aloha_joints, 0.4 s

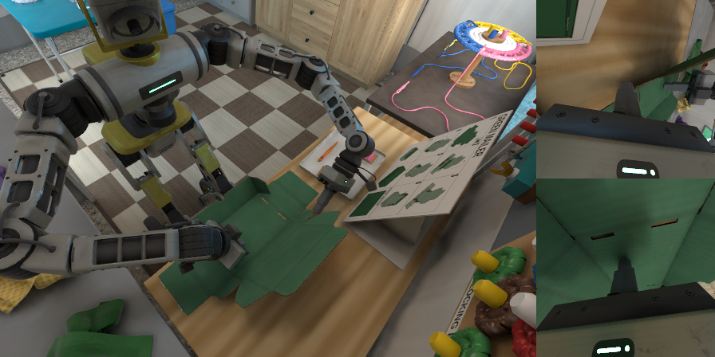R joints 82 41 -90 95 -79 62 -42, 472 -85 18, 1 47 -88, -100 -1 -2, 0. L joints 75 41 -81 69 123 -64 -1, 555 138 31, 6 -72 -69, -30 -68 68, 0. Torso joints 269. Base. Camera 676 -244 687, -36 44 -82, 72 69 6
[1.312, 0.714, -1.420, 1.200, 2.146, -1.111, -0.011, 0.00, 1.426, 0.720, -1.573, 1.652, -1.376, 1.086, -0.734, 0.00, 0.269, 0.000, 0.000, 0.000]

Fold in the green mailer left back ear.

[1.311, 0.770, -1.478, 1.419, 2.045, -0.938, 0.040, 0.00, 1.399, 0.709, -1.590, 1.633, -1.384, 1.075, -0.747, 0.00, 0.270, 0.000, 0.000, 0.001]
